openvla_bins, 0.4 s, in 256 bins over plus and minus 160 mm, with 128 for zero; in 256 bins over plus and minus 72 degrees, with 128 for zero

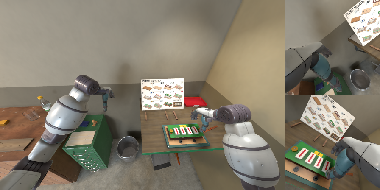R 375 193 645, 0 80 60, -5 -60 80, 75, tips 22 10 153, 34 105 155, 9 105 155. L -251 55 709, 0 79 61, -8 61 -79, 119, tips 21 13 152, 30 -130 154, 6 -130 154. Base. Camera 684, 0 -80 -61

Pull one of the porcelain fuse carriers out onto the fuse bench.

129 143 139 128 127 127 148 128 130 128 128 126 128 128 127 128 128 128 128 128 128 128 255 128 128 128 128 128 128 128 128 128 128 128 128
